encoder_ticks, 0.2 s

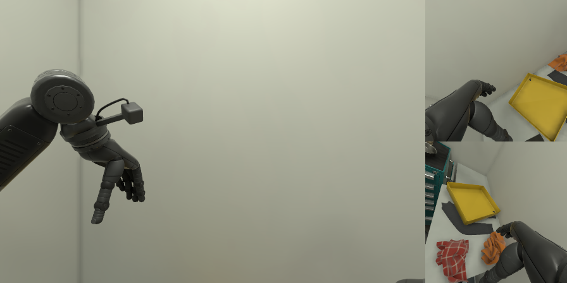R joints 89 64 -59 108 103 -81 -6, 430 -244 284, 0 0 -100, 62 79 0, 96, tips 15 -12 123, 21 106 124, 4 106 125, -13 107 122, -28 104 102. L joints 122 49 -60 93 87 -115 42, 413 272 493, 0 0 -100, -100 0 0, 96, tips 15 12 123, 21 -106 124, 4 -106 125, -13 -107 122, -28 -104 102. Torso joints 332. Base. Head 12 -2. Camera 93 18 618, 98 21 1, 21 -98 0
3062,2779,1374,3276,3217,1124,1983,96,15,-12,123,21,106,124,4,106,125,-13,107,122,-28,104,102,3432,2601,1364,3103,3035,737,2530,96,15,12,123,21,-106,124,4,-106,125,-13,-107,122,-28,-104,102,332,0,0,2048,2183,2030

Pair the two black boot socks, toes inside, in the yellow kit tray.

3063,2782,1376,3279,3218,1124,1984,96,15,-12,123,21,106,124,4,106,125,-13,107,122,-28,104,102,3433,2602,1365,3106,3036,736,2532,96,15,12,123,21,-106,124,4,-106,125,-13,-107,122,-28,-104,102,332,38,8,2057,2183,2030
